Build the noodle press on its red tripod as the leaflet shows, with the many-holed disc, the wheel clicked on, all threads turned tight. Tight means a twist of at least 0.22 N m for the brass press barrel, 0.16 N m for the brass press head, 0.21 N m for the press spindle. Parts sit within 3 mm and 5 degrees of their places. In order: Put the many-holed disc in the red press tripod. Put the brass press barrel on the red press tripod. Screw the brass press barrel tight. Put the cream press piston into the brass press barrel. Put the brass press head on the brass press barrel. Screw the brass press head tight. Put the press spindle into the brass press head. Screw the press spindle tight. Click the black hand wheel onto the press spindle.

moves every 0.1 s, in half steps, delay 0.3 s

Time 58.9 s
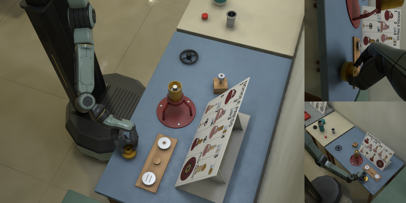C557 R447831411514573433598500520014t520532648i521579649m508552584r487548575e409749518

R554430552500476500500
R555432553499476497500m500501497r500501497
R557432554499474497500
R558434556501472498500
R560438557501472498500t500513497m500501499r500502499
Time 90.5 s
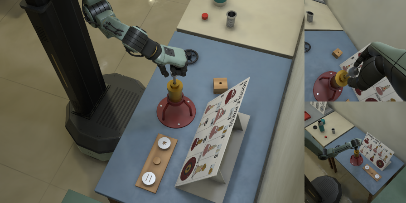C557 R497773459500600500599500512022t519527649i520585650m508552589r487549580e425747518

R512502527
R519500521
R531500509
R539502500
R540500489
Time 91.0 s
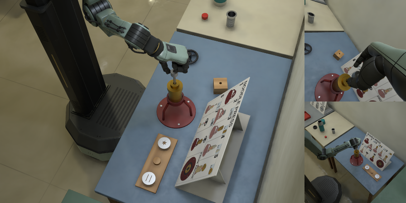C557 R500774464500600500599500512022t519527649i520585650m508552589r487549580e425748521

R535502480t496505499
R523502468t493506499
R508500458t489505499
R486502457t487500499
R469504467t487494500
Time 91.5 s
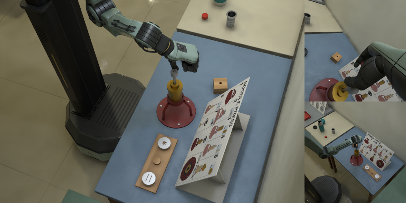C557 R509774462500600500599500511020t529530648i520585650m508552589r487549580e430746517

R458506486t491489501
R462502507t497489502
R476500520t501494501
R489502526t505498501
R499502528t507501500
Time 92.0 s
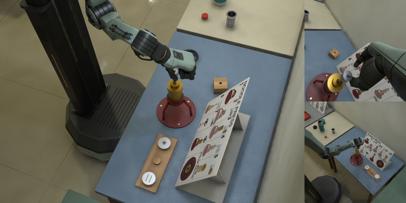C557 R502774456500600500599500512022t513528648i520585650m508552589r487549580e428746515

R509502528t509504500
R523502523t509507500
R532500516t507511500
R537500501t503514499
R536500483t499514498
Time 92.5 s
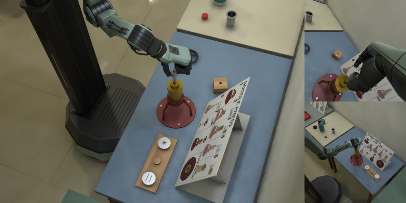C557 R502775462500600500599500512032t520518649i520585650m508552589r487549580e426747520

R523500467t496510498
R505500459t492505499
R484502462t490499500
R468504473t490492501
R463504490t493487502
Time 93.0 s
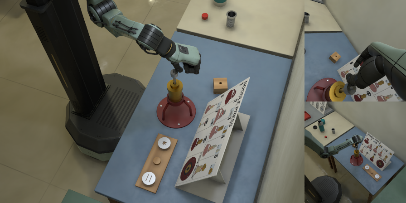C557 R509775459500600500599500512010t527539646i520585650m508552589r487549580e431745515

R464504506t497484503
R476502516t501487502
R486500516t504491502
R485500513t505496501
R481494509t505499501
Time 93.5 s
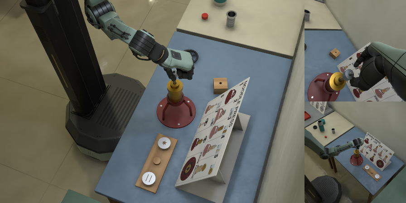C557 R501775457500600500599500512023t513527648i520585650m508552589r487549580e427746516

R482458501t503503500
R487426499t502505499
R494444499
R500480500t500503500
hold
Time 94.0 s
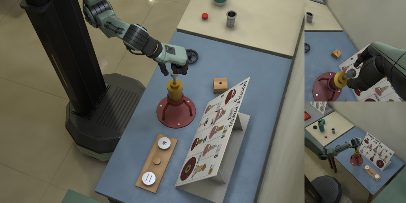C557 R497766459501600500599499512025t519525649i520585650m508552589r487549580e426746516

hold
hold
Rt500495501i500506502m500500506
Rt499483502i502515503m499506527
Rt500470501i506530501m498533551
Rt500468498i510531498m497557550
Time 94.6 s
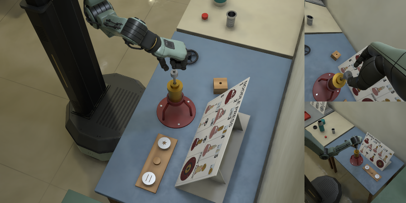C557 R497764459500600500599500512022t520528649i520586650m508552589r487549580e427746515

Rt501476496i507522496m501563530
Rt500488497i505510498m503538508
Rm503520500
hold
hold
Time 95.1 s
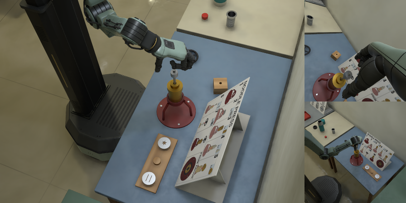C557 R497764459500600500599500512109t520490648i529623650m506614650r487549580e427746515

R498514499t500505501i500499500m500497500
R496530498t500509501i500496500m500493500
R498536499t500511501i500494500m500490500
R499536502t500511500i501494499m500490500
R499528502t500510500i501494498m500490500
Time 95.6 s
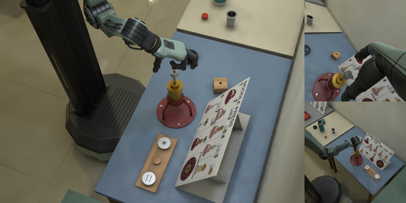C557 R497766458500600500599500512113t519490648i530621651m508623650r487549580e426746516

R500520500t500510500i500493499m500490500
R500512500t500511500i500492500m500489500
R500506500t500511500i500491500m500489500
R500502500t500510500i500490500m500489500
Rt500509500i500489500m500489500
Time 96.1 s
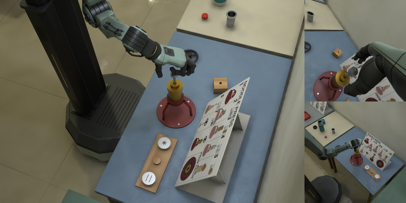C557 R497774458500600500599500512082t519507649i531609650m508607650r487549580e425747518

Rt500509500i500489500m500489500
Rt500509500i500489500m500489500
Rt500509500i500489500m500489500
Rt500509500i500489500m500489500
Rt500510500i500489500m500489500
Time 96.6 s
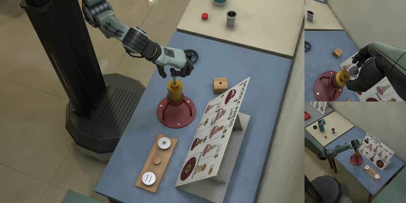C557 R497774458500600500599500512049t519523649i531593650m508589650r487549580e425747518

Rt500511500i500490500m500489500
Rt500511500i500489500m499500500
Rt500504498i499497499m500497498
Rt502517494i498492497m499491496r500500497
R500502500500506500500t503528488i497486494m499484493r500500496
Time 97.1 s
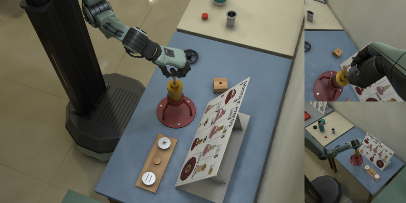C557 R497774458500600500599500512021t519536649i531577651m508575651r487549580e425747518

R500500500500532500500t503522492i498488496m499487495
R499500502500560500500t503523492i498487496m500487495r500500497
R499500502500570500500t503525492i498486496r500500497
R501500503499572502500t503528490i498484495m500486495r500500497
R501500503499570502500t503532488i497483494m500485493r500500497
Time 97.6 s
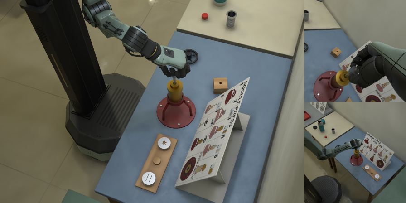C557 R497775458500600501600500494018t520537648i531576650m507573649r487549576e422749524

R501500503498568499500t504533487i497482494m499484493r500501497
R501500503498566499500m499484493r500501497
R501500503499566502500r500501497
R502500501499566502500
R504500502500566500500r500501498
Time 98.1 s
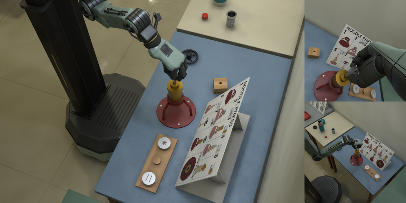C557 R497775459500600500574500433017t519537648i531575650m507572649r487549571e418751535

R504500502500568500500
R504500500501572503500
R504500500501574503500
R504500500499574502500
R504500500499558502500
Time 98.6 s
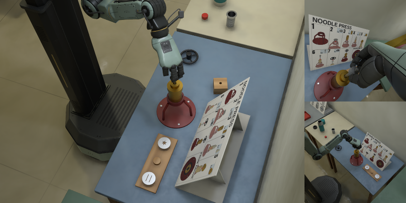C557 R497775459501600500518500402017t519537648i531575650m507572649r487551568e424750534

R503500499502528501500
R503500499502508501500
Rt508534487r500501499
hold
Rt504519494i498491497m500491496
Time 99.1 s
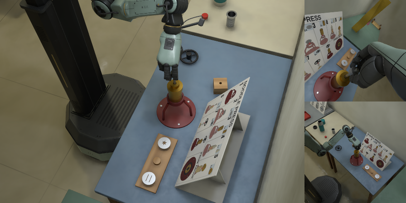C557 R497775459501600500470500405017t516537648i531574650m507572650r487551568e433748530

R503500499500496500500t500502500i500499500m500499500r500499501
R503500499500494500500t500499500i500501500m500501500
hold
Rt500500499i500501500m500501500
Ri500501500
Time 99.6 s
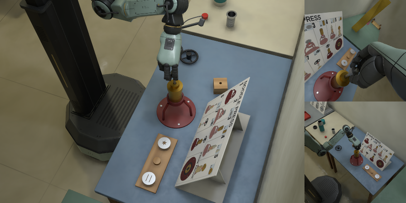C557 R497775459500600500472500404020t516535649i532575650m507574650r487551568e433748531

R500500500502484501500t501497500i500505500m500504500
R500500500502452501500t502493500i499507499m501510499r500499505
R498500499500428500500t503492500i499508500m501512499r500499506
R496500500499426497500t502495500m501507500r500499507
R497498501499430497500t501499500m500501500r500499506
